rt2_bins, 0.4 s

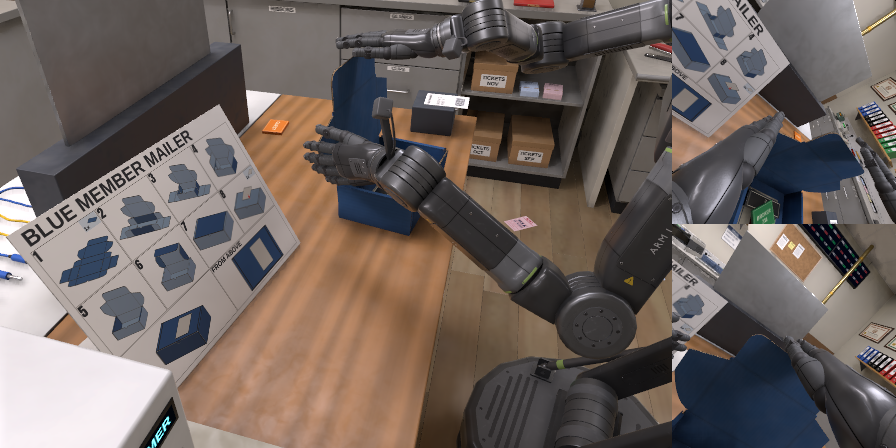R 556 72 261, 46 5 -88, 88 8 47, 30, tips 55 104 74, 27 144 97, 5 154 102, -18 145 98, -40 123 85. L 513 214 222, 29 -95 -8, -89 -30 33, 30, tips 55 -104 74, 27 -144 97, 4 -153 102, -17 -145 97, -40 -123 85. Base. Camera 142 959 637, 40 -70 -59, -87 -49 0

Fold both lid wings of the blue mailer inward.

0 129 129 109 128 128 126 176 128 128 128 128 128 128 128 128 128 128 128 128 128 128 128 128 128 128 128 128 128 177 128 128 128 128 128 128 128 128 128 128 128 128 128 128 128 128 128 128
